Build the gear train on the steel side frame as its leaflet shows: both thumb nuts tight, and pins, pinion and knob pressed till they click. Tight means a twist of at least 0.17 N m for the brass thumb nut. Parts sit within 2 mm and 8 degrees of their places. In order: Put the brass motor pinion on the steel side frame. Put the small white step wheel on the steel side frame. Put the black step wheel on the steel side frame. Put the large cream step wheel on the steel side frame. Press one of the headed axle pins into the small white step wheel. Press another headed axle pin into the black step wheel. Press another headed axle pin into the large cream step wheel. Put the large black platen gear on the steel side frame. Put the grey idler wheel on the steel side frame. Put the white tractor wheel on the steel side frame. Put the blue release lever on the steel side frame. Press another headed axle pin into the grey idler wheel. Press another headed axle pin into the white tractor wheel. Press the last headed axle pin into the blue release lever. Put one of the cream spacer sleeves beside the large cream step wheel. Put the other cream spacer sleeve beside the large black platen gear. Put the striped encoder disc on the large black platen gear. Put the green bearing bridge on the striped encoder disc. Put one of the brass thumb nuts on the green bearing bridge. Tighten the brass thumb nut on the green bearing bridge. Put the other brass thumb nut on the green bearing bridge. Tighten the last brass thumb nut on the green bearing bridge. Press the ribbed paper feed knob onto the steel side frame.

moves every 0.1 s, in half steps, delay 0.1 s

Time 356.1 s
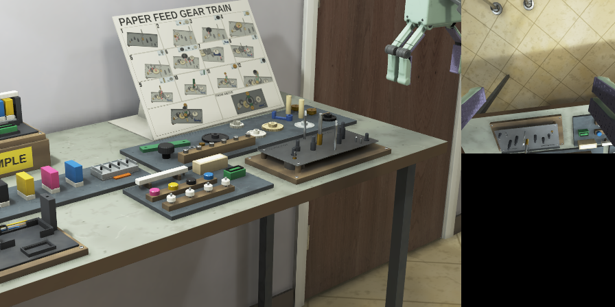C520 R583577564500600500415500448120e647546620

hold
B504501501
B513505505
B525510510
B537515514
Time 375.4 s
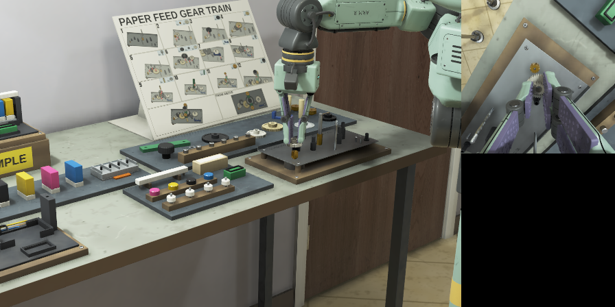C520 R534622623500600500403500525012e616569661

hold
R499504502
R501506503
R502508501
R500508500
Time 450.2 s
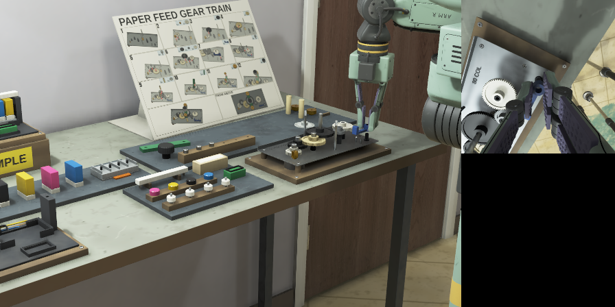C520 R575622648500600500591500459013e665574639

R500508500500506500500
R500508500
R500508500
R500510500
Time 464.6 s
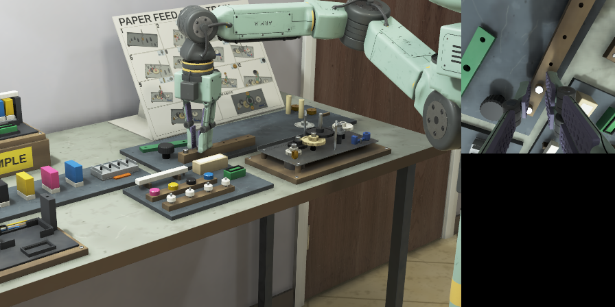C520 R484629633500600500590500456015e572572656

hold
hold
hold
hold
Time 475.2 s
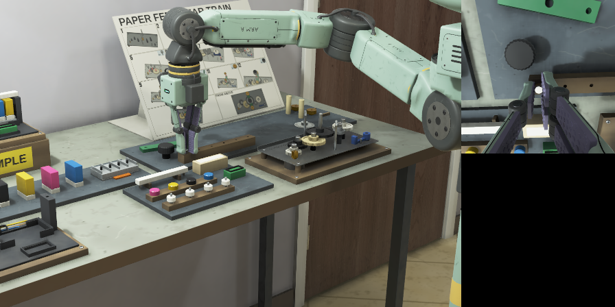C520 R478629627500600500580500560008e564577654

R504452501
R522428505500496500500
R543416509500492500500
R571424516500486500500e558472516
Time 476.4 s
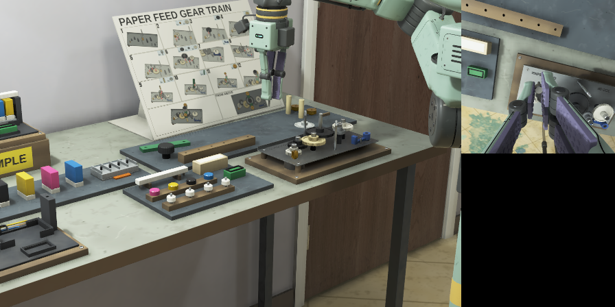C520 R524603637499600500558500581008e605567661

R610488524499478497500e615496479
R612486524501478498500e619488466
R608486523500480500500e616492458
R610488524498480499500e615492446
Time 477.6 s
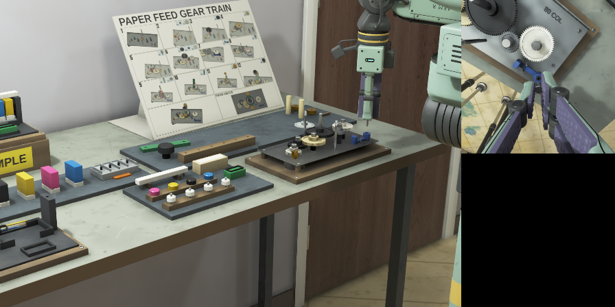C520 R575618648500600499528500596008e664573640

R500506500
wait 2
R500502500
R501506498
R501508498
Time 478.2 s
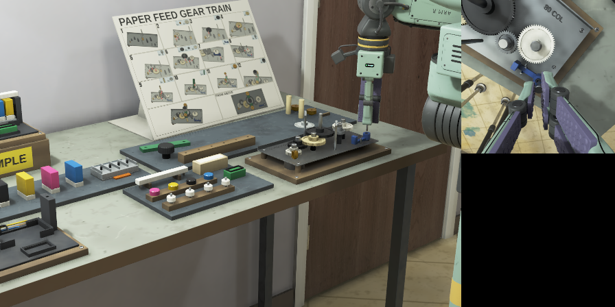C520 R575620648500600500528500596008e664574640

R500508500
R499508502
R500508500
R500506500
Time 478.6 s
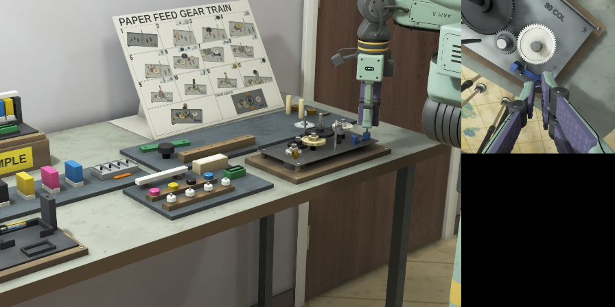C520 R575622648500600500528500596008e664575640

hold
hold
R500510500
R500520500
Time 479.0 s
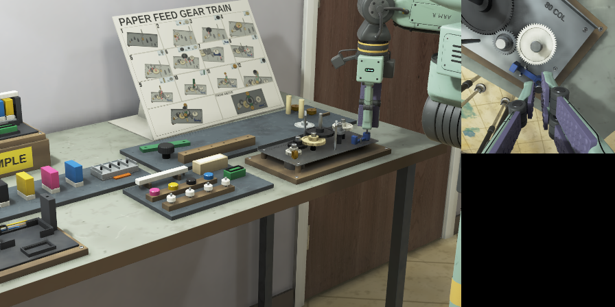C520 R576622648500600500528500596008e664575640

R500524500
R500524500
hold
R500514500
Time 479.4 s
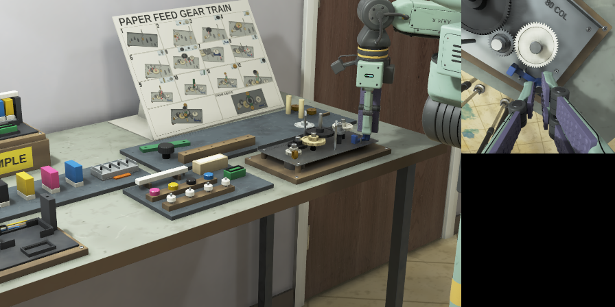C520 R576625648500600500528500596008e665577640

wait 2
R500506500
R500498500
R500496500
hold
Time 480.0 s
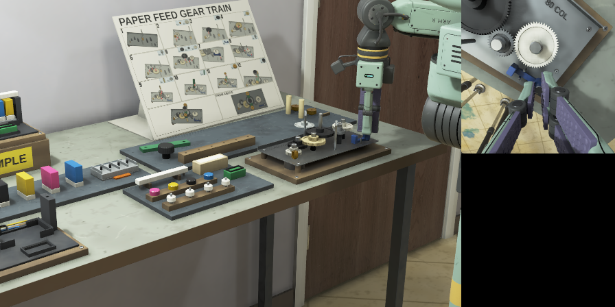C520 R576625648500600500528500596008e665577640

hold
R500496500500500500514
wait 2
R500500500
hold
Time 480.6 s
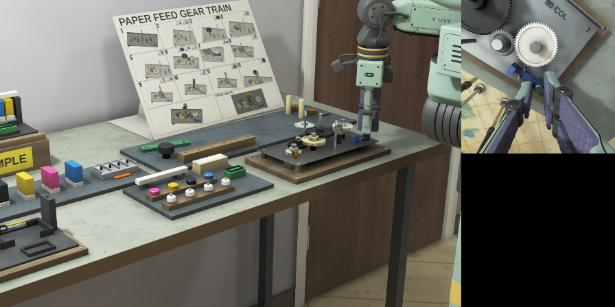C520 R576625648500600500528500596018e665576640

hold
R499490504
R495474509
R485464527
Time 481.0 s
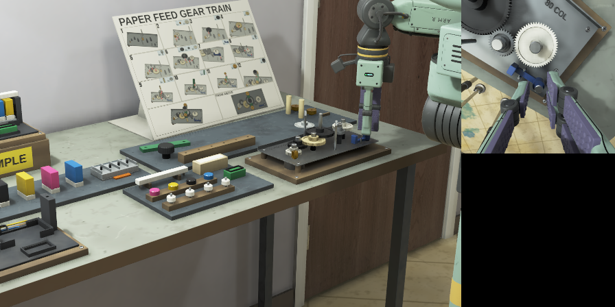C520 R575624648500600500528500596022e665576640

R471468554500502500503
R461480578500504500500
R454492588500504500500
R452498594500506500500
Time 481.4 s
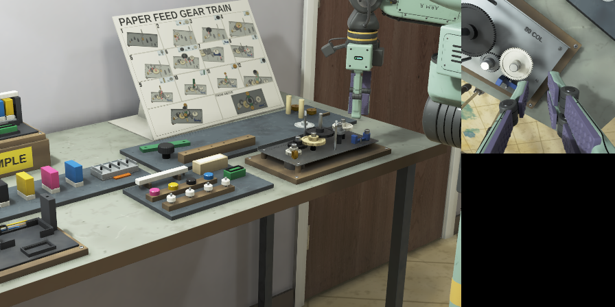C520 R570618658500600499529501596025e658573645

R452500594502506501500
R452500594
R450502593502504501500
R451502592503504499500
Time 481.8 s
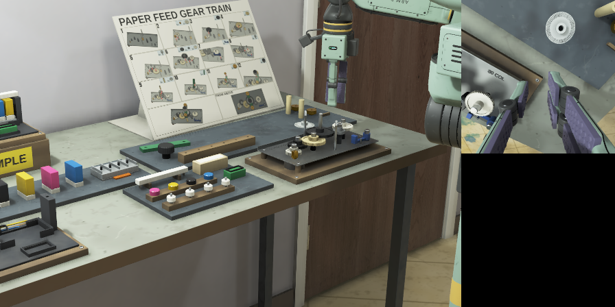C520 R559617679500600499532501595025e644572653

R453502592504504499500
R457502585504504501500
R464502570502504501500
R474506551
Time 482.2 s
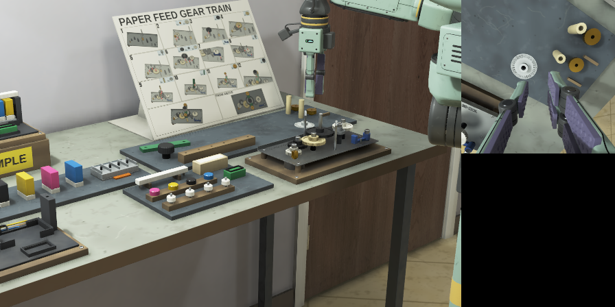C520 R549617698501600499535501594025e629573660

R484512531
R493512515
R498506506
R499502502
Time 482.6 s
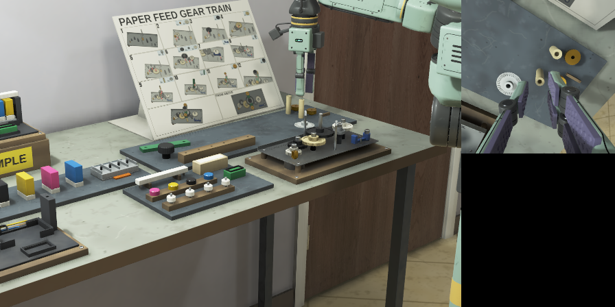C520 R545619706501600499536501593025e622574662

hold
hold
R500510500
R500520500
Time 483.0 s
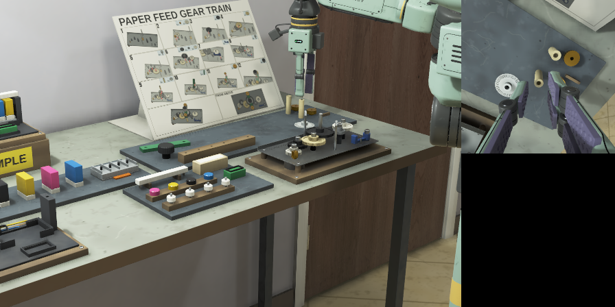C520 R545619706500600500536500593025e622574662

R500524500500502500500
R500522500
R500520500
R499518502
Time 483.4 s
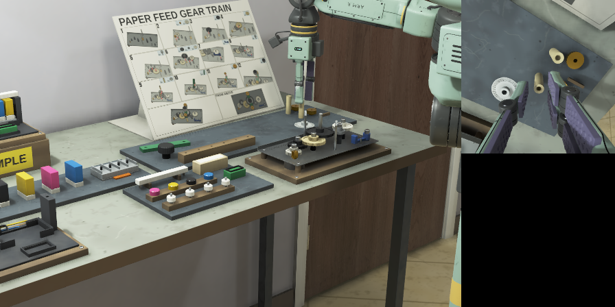C520 R545624706501600500537500593025e623576662

R500510500
R500504500
hold
R500500500500500500475
hold
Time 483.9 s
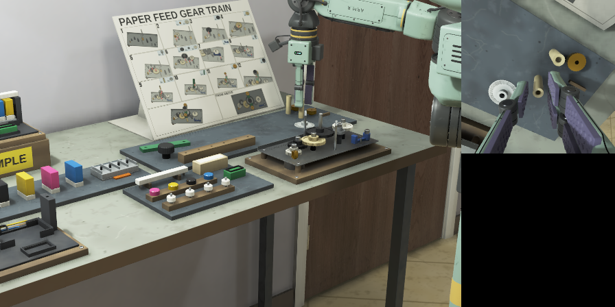C520 R545626706500600500537500593025e623577662

hold
hold
hold
hold
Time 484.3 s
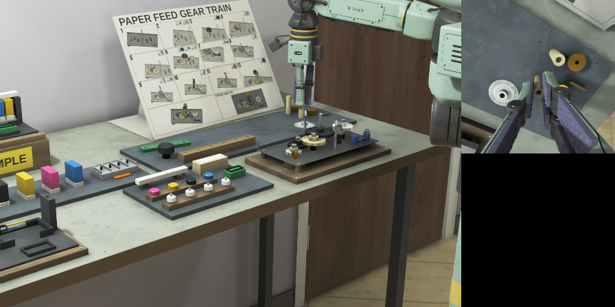C520 R545626706500600500537500593010e623577662

hold
hold
R500496500
R500478500
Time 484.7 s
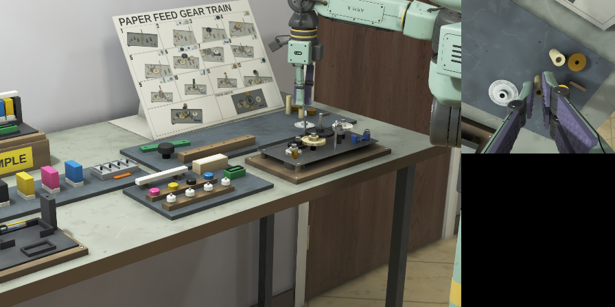C520 R545626706500600500537500593009e623577662

R501454496
R504426480
R506410460
R510420434
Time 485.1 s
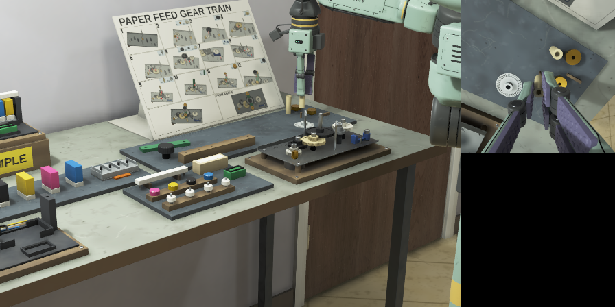C520 R545617704500600500537500593009e623573661

R513442412
R515464398
R516480394
R518490388
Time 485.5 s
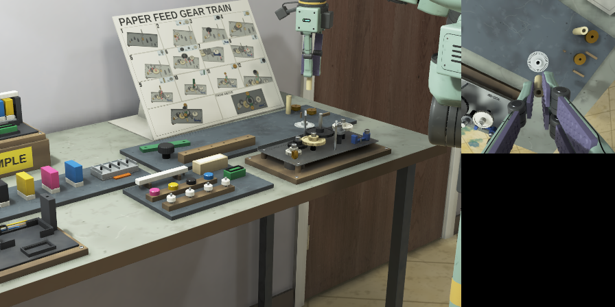C520 R547604690500600501537499593009e630564656

R518496388
R517500386
R517500386
R516500388
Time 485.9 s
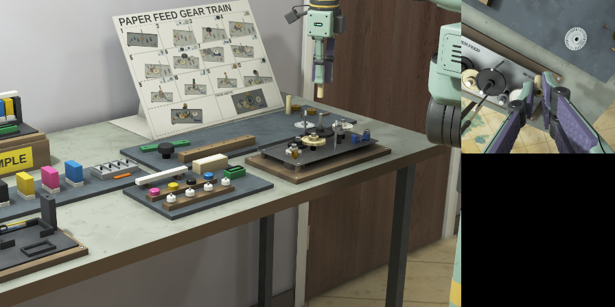C520 R552602663500600501537499593009e639561651

R515500390
R513502404
R512504420
R508508448
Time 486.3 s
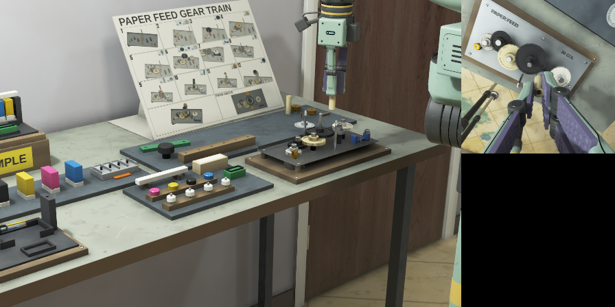C520 R555602642500600501537499593009e643557647

R504512472
R502510488
hold
hold
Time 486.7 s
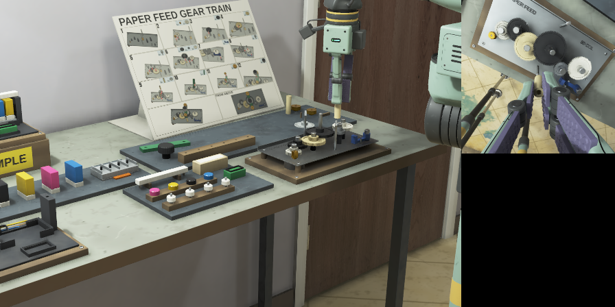C520 R556604632500600500537500593009e644557646

hold
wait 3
R498504499
R498506499
R498508499
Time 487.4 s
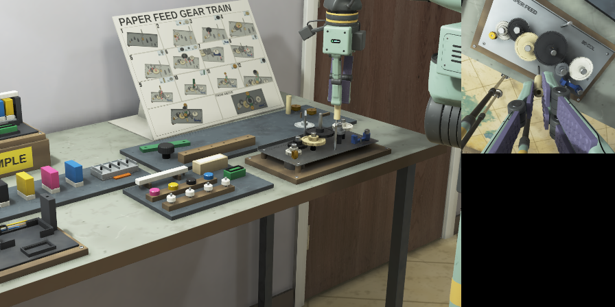C520 R556605632500600500537500593009e644557646

R500508500
R500508500
R499508502
R500506500
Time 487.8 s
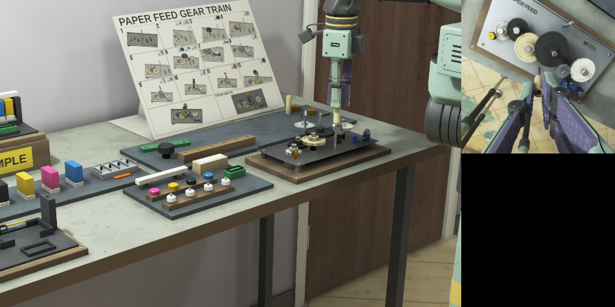C520 R556606632500600500537500593009e644558647

hold
R500500500
hold
R500502500
R500514500
R500526500e501516509
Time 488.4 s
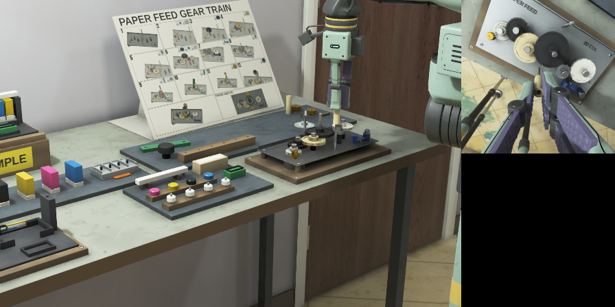C520 R556607632500600500537500593009e644558647

R500534500e498536520
R500538500e496550528
R500540500e495540522
R500538500
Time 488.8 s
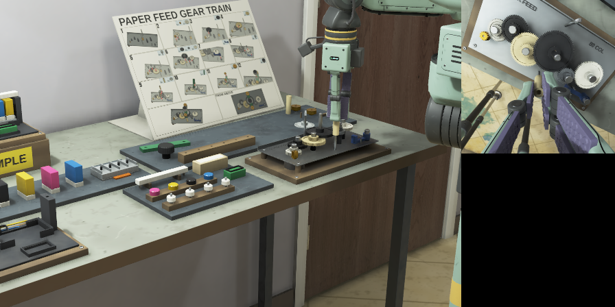C520 R556614632500600499537500593009e644565651

R500532500
R500524500
R500514500
hold
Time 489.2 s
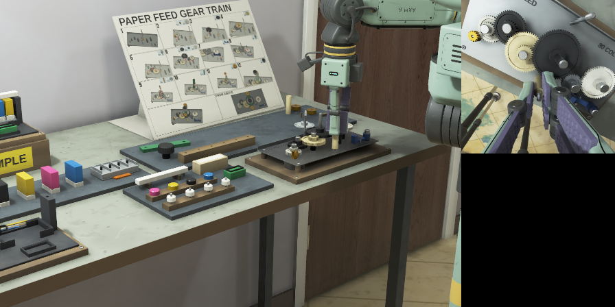C520 R556620632500600500537500593009e643569652

hold
R500502500500500500514
hold
hold
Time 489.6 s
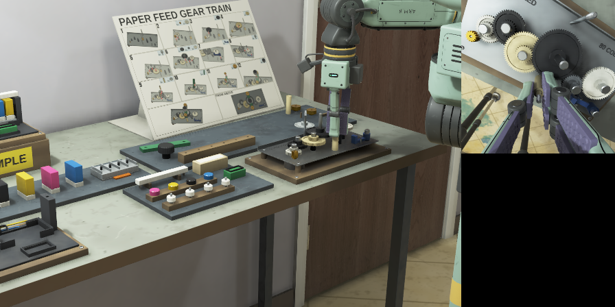C520 R556621632500600500537500593010e644569652

hold
hold
hold
R500490500
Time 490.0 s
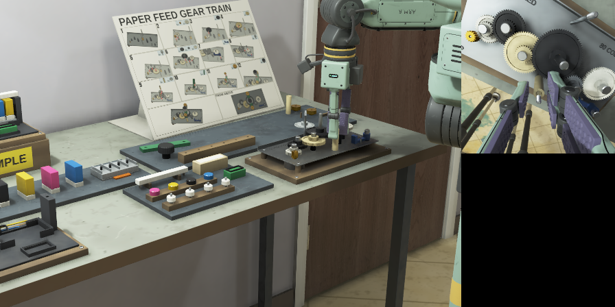C520 R556622632500600500537500593023e644569652

R500472500
R497448510
R495430524
R490440547500498500500
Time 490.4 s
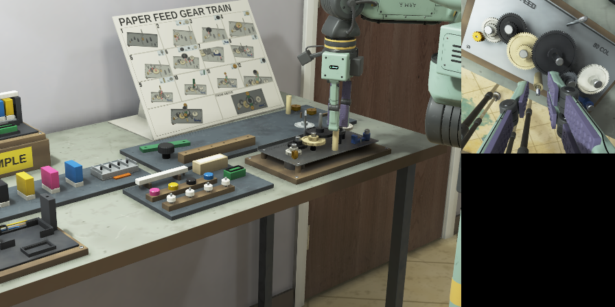C520 R556615633500600500537500593024e643566652

R483468576500496500500
R479496594500496500500
R480508598
R478512598502496501500
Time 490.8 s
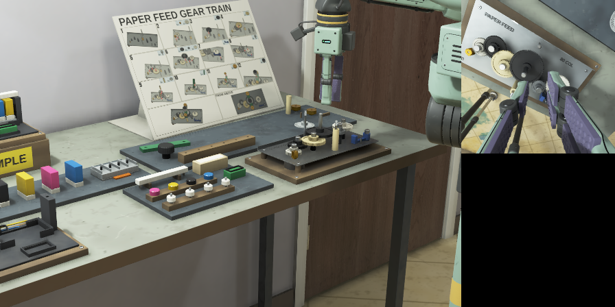C520 R553607645500600499535500594024e641566653

R477514602
R478514604502496501500
R479514602502496501500
R479514602502496501500
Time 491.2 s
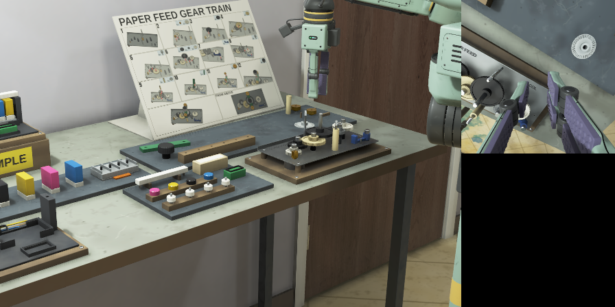C520 R548610669500600499533501594024e635570657

R477514600
R477514600503496499500
R479514602
R479514600502496501500
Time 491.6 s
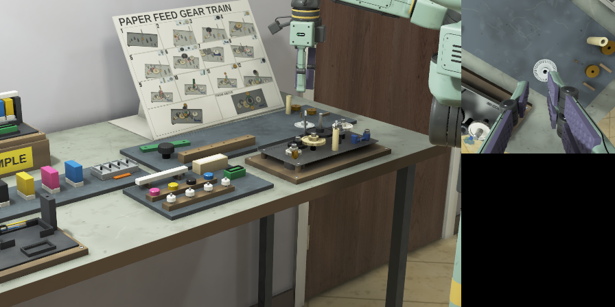C520 R543612690500600499530501595024e625573661

R479512594
R483514576504498501500
R488518553
R492520533
